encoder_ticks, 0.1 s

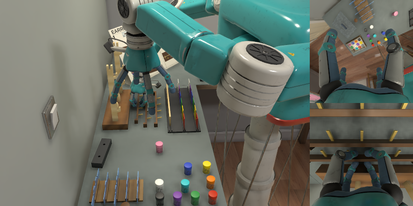R joints 23 71 -62 93 62 -49 4, 356 -477 18, 11 -3 -99, 86 51 8, 25, tips 0 -19 123, 19 0 123, 0 19 123, -19 0 123. L joints 91 42 -62 93 -82 102 -19, 456 120 428, 0 0 -100, 1 -100 0, 126, tips 0 73 123, 73 0 123, 0 -73 123, -73 0 123. Torso joints 593. Base. Camera 593 751 812, -21 -82 -54, -96 27 -3
2314,2857,1344,3108,2749,1485,2088,25,0,-19,123,19,0,123,0,19,123,-19,0,123,3080,2528,1340,3101,1120,3207,1835,126,0,73,123,73,0,123,0,-73,123,-73,0,123,593,0,0,2048

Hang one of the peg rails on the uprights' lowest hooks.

2314,2857,1344,3107,2749,1485,2088,25,0,-19,123,20,0,123,0,19,123,-20,0,123,3080,2528,1340,3101,1120,3207,1834,126,0,73,123,73,0,123,0,-73,123,-73,0,123,593,0,0,2048
